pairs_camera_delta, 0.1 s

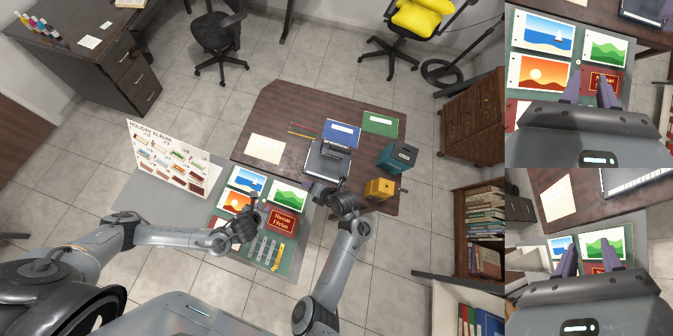R 240 79 805, -25 -16 96, 84 45 29, 44. L 40 163 776, 32 -11 94, 91 31 -27, 32. Base. Camera 978, 0 -36 -93

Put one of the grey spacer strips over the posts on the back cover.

R: position x=+2 y=+6 z=+10 | L: position x=-2 y=+11 z=+4 rotation rx=+0.0 ry=-0.5 rz=+0.2 | base forward=+0 left=+0 turn_left=+0.0
